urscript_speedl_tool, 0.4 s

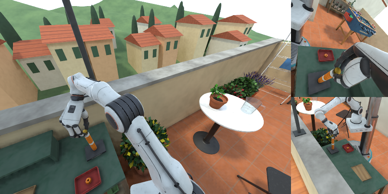R -366 564 382, -1 100 -1, -13 -1 -99, 19, tips 22 46 177, 34 87 178, 9 86 178, -14 57 92, -30 56 83. Base. Camera 1565, 0 62 78, 100 0 0

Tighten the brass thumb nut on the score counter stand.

speedl(in_tool([0.002, -0.003, -0.002, 0.00, 0.01, 0.66]), a=5)
rq_move(247)
set_thumb([0.000, -0.005, 0.001])
set_index([0.002, 0.003, 0.001])
set_middle([0.000, 0.002, 0.001])
set_ring([0.000, 0.000, -0.011])
set_little([0.001, 0.003, -0.008])
set_base([0.000, 0.000, 0.000])
